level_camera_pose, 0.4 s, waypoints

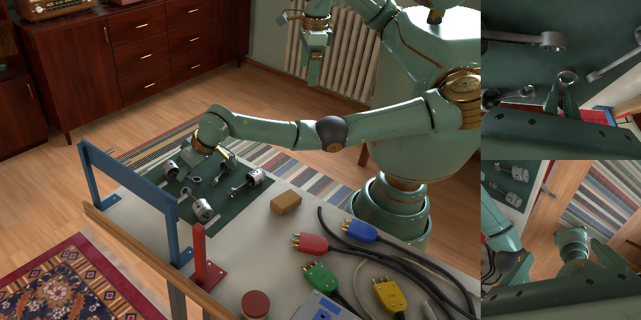R 197 467 978, 0 100 0, -5 0 100, 110. L -134 703 809, -46 89 8, -48 -17 -86, 11. Camera 1606, 2 62 78, 100 -3 0
R549617495500600500495500600110 L466676452454589508452483414011

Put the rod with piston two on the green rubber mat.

L466676452454589508452483414029
